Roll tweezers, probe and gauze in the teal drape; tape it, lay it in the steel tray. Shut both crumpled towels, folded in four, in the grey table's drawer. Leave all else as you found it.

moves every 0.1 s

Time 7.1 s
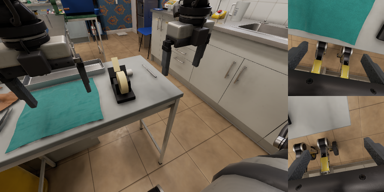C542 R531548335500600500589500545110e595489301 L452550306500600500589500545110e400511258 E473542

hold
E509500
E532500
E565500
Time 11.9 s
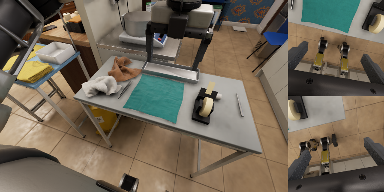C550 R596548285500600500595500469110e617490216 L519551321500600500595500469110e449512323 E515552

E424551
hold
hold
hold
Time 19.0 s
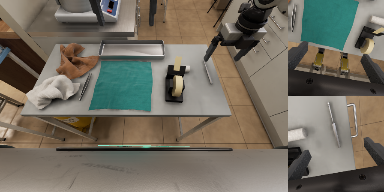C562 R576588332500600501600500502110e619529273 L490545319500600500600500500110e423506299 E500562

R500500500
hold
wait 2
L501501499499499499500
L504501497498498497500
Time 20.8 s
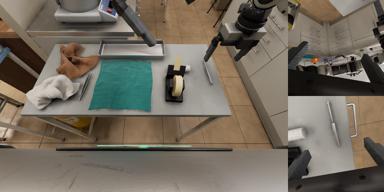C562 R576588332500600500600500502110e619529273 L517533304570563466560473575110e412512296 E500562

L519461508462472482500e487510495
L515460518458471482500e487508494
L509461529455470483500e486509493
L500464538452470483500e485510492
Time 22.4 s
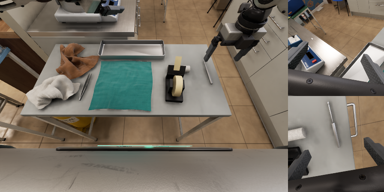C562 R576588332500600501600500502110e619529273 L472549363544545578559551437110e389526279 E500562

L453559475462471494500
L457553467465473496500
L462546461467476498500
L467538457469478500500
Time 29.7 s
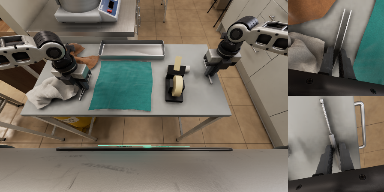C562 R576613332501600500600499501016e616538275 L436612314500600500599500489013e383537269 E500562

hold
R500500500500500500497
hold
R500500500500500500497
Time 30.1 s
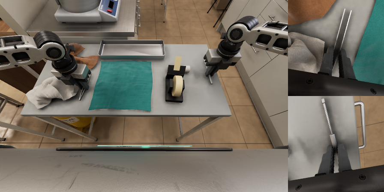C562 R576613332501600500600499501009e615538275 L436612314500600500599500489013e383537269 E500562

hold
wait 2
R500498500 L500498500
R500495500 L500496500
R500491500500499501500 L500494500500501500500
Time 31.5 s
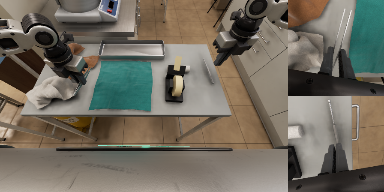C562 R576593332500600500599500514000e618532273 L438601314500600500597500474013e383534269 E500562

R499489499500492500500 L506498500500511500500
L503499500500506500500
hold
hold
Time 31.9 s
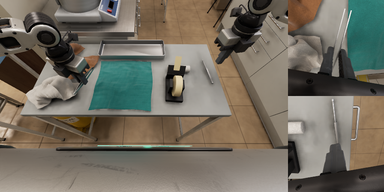C562 R576591331500600500598500520000e618531273 L440601314500600500594500466013e383534270 E500562

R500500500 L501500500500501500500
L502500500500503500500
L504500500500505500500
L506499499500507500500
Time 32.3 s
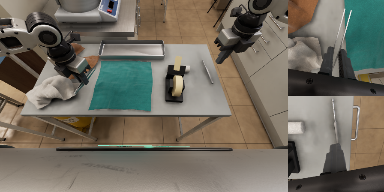C562 R576591331500600500598500520000e618531273 L441601314500600500592500461013e384534271 E500562

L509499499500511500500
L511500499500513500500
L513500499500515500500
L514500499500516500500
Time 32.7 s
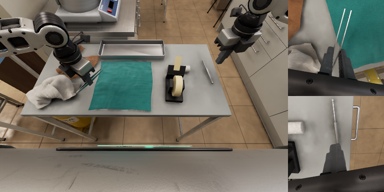C562 R576591331500600500598500520000e618531273 L446601313500600500582500442013e386535274 E500562

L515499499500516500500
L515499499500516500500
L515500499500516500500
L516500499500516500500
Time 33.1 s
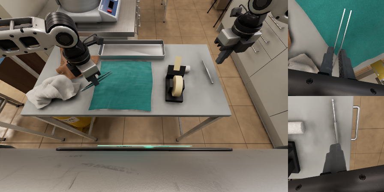C562 R576591331500600500598500520000e618531273 L453601313500600500565501424013e390536278 E500562

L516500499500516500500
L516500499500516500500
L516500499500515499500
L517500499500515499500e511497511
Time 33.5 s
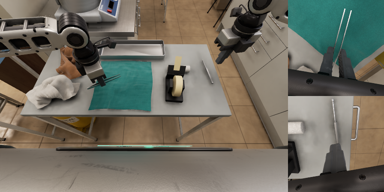C562 R576591331500600500598500520000e618531273 L460601312500600500545500410013e394536283 E500562

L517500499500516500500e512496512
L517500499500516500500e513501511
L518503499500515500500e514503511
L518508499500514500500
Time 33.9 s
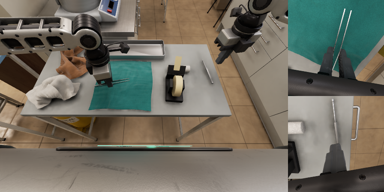C562 R576591331500600500598500520000e618531273 L468602312500600500522500402013e400536288 E500562

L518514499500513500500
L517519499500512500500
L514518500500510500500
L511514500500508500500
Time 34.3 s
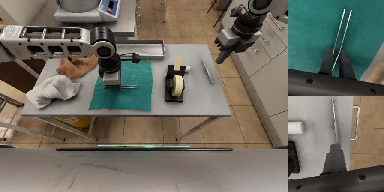C562 R576591331500600500598500520000e618531273 L475609312500600500505500400013e406540292 E500562

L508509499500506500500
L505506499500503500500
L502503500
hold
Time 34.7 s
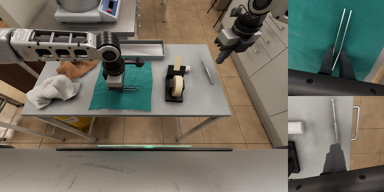C562 R576591331500600500598500520000e618531273 L477611312500600500500500400013e409542293 E500562

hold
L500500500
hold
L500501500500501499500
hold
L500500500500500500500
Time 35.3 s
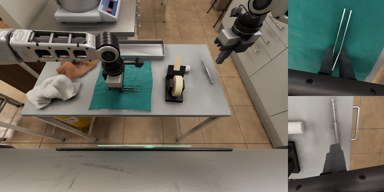C562 R576591331500600500598500520000e618531273 L477612312501600500500500400013e408542293 E500562

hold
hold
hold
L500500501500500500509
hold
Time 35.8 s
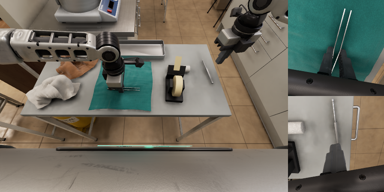C562 R576591331500600500598500520000e618531273 L477612312500600500500500400022e409542293 E500562

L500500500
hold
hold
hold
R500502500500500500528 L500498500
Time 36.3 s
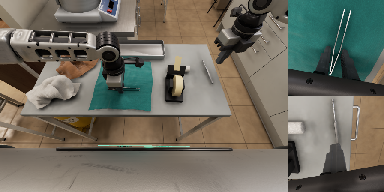C562 R576591331500600500598500520000e618531273 L477612312500600500500500400022e409542293 E500562

R500505500500501500500 L500496500
R501510500500502500500 L500493500
R501515501500503500500 L500490499
R502519501500504500500 L499486499
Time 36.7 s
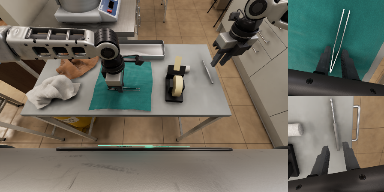C562 R576595332500600500599500517028e618533273 L477609312500600500500500400022e408541293 E500562

R502521501500505500500 L499484499500500500513
R501520501500506500500 L499485499
R501517500500505500500 L498487497
R501513500500503500500 L496489497
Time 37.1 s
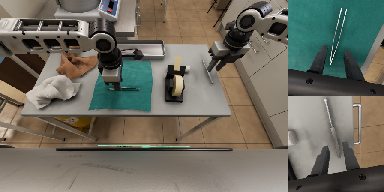C562 R577604332500600500600500509028e617536274 L476602311500600500500500400035e407538293 E500562

R500510500 L495490497
R499509500 L492491495
R500509500 L489492494
R500508500 L486492493
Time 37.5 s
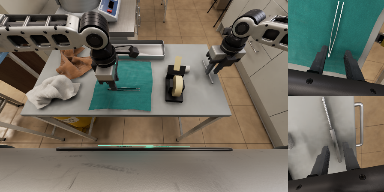C562 R577608332500600500600500508028e617538274 L473598309500600500500500400035e403536291 E500562

R500507500 L484493492
R500507500 L481494490
R500506500 L479494489
R500505500 L477494489
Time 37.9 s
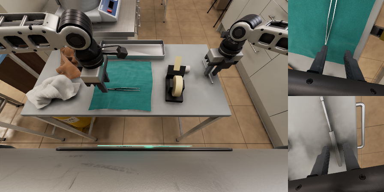C562 R577611332500600500600500508028e616539274 L464595304501600500500500400035e395534285 E500562

R500504500 L474496488
R500503500 L473497487e478491476
R500502500 L474497487e479491475
R500502500 L477498489e484495477
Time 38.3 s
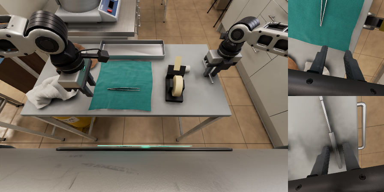C562 R577613332500600500600500508028e616540274 L453593299501600500500500400035e385530274 E500562

L481500491e486499479
L487500494
L492500497500499501500
L496500499
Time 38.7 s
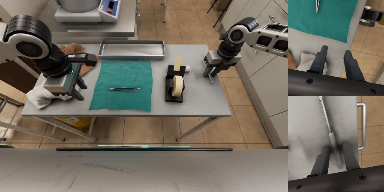C562 R577613332500600500600500508028e616540274 L447593296500600500500500400035e381530267 E500562

hold
hold
hold
R500501500500500500497
hold
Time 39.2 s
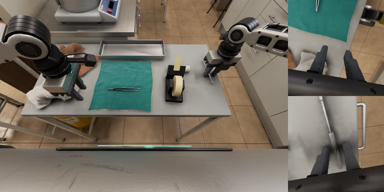C562 R577613332500600500600500508025e616540274 L446593296500600500501500400035e381530267 E500562

R500501500500500500497
hold
R500501500500500500497
hold
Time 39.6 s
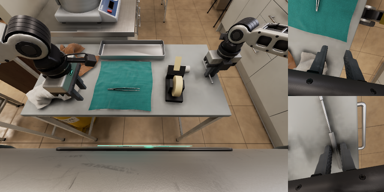C562 R577613332500600500600500508019e616540274 L446593296500600500501500400035e381530267 E500562

R500501500500500500497
hold
R500501500500500500497
hold
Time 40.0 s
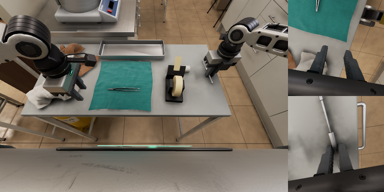C562 R577613332500600500600500508013e616540274 L446593296500600500501500400035e381530267 E500562

R501501500500500500497
hold
R501501500500500500497
hold
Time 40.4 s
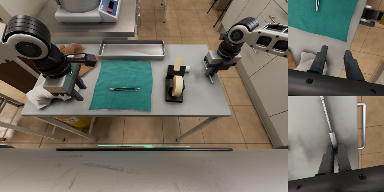C562 R577613332500600500600500508009e616540274 L446593296500600500501500400035e381530267 E500562

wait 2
R500499500
R500497500
R500494501
R500491501500499500500
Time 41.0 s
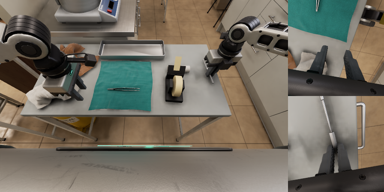C562 R577612332500600500600500508009e616539274 L446593296500600500501500400035e381530267 E500562

R500491500
R500491500500499500500
R500491500
R500491500500499500500
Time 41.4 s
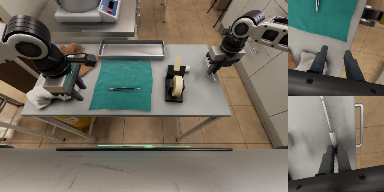C562 R577608332500600500600500509009e617538274 L446593296500600500501500400035e381530267 E500562

R500493500
R500496500
R500498500
hold
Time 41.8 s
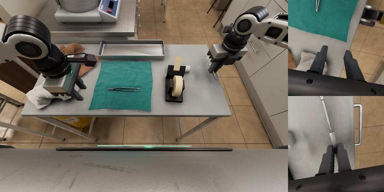C562 R577606332500600500599500510009e617537274 L446593296500600500501500400035e381530267 E500562

hold
hold
R499498500500499500500
R499495500500498500500
R499491500500497500500
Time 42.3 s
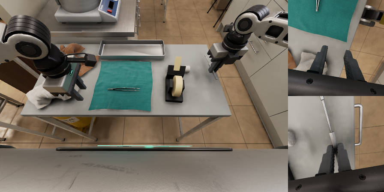C562 R576605332500600500599500512009e617537274 L446593296500600500501500400035e381530267 E500562

R499489499500497500500
R498485499500496500500
R497481499500494500500e501490501
R495478498500492500500
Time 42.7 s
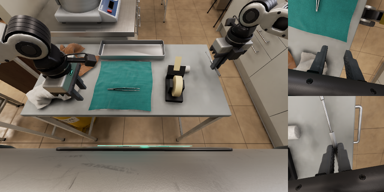C562 R576598332500600500598500518009e618534274 L446593296500600500501500400035e381530267 E500562

R494475498500491500500
R492473498500491500500
R490473498500489500500
R487477497500488500500
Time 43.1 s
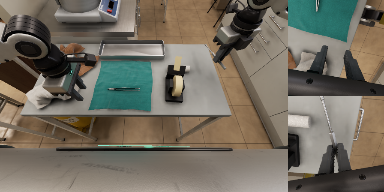C562 R572586331500600500594500533009e617530274 L446593296500600500501500400035e381530267 E500562

R486482497500488500500
R484488496499487500500
R481492496500486500500
R477494496500486500500
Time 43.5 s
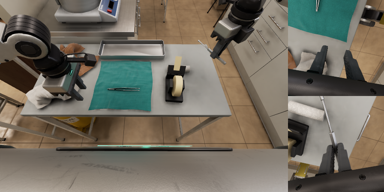C562 R565580329500600500586500552009e615529277 L446593296500600500501500400035e381530267 E500562

R475494495500486500500
R472495495500486500500
R470496495500486500500e485496516
R469496494500486500500e486495515
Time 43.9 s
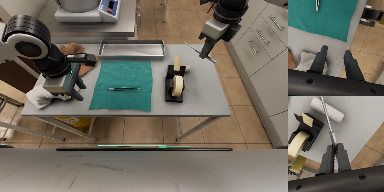C562 R553578327500600500572500569009e610528283 L446593296500600500501500400035e381530267 E500562

R468497494500486500500
R467498495500486500500
R467498495500486500500
R469499495500487500500
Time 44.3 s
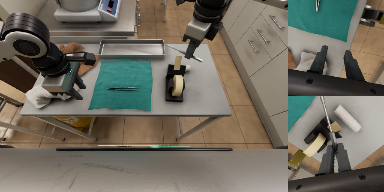C562 R538576324500600500555499583009e602527291 L446592296500600500501500400035e381530267 E500562

R469500495500488500500
R468502495500489501500
R466503495500490501500
R465504495500490500500
